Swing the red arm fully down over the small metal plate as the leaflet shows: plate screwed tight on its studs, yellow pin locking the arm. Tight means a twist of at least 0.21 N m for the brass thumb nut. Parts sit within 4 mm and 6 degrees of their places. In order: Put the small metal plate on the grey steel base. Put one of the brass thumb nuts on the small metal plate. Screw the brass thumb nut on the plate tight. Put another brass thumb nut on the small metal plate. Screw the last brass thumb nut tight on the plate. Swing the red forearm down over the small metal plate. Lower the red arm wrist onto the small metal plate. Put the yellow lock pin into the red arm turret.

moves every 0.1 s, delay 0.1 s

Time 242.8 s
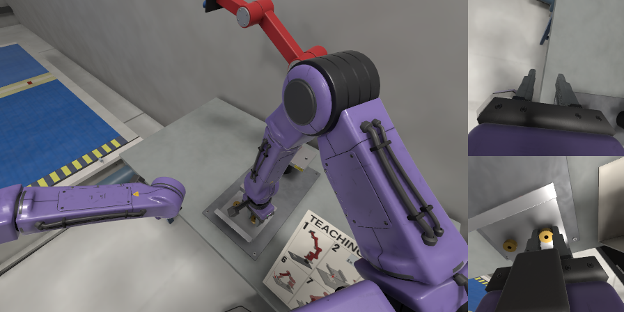C548 R518671330500600500555500416027e529535310 L446647334471586543565484575042e396564272 E482548

R500500499500565500500
R500500499500565499500
R500500499500565499500e487501493
R500500499500565500500
R500500499500565500500
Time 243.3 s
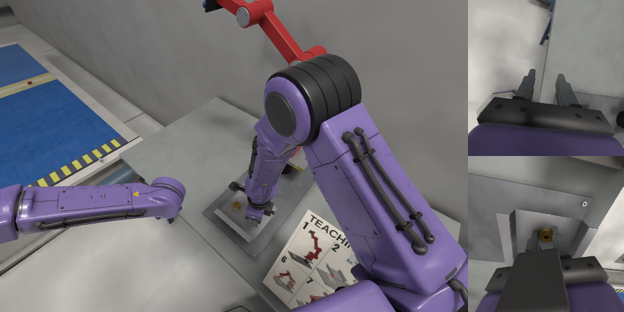C548 R518671330500600500455500411027e523536307 L446647334471586543565484575042e396564272 E482548

R500500499500565500500
R500500500500553500500
R501500500500531500500
hold
hold
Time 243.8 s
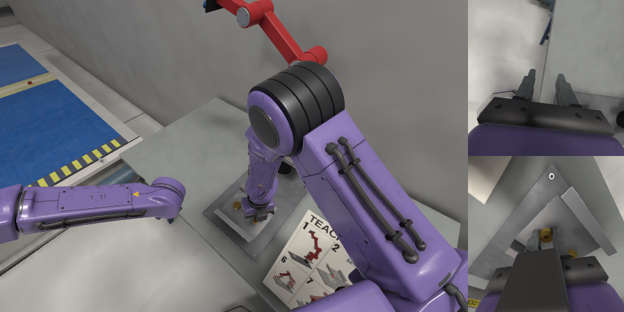C548 R518671330500600500403500477027e518537304 L446647334471586543565484575042e396564272 E482548

hold
R501500500500500500510
hold
hold
R500500500500499500500
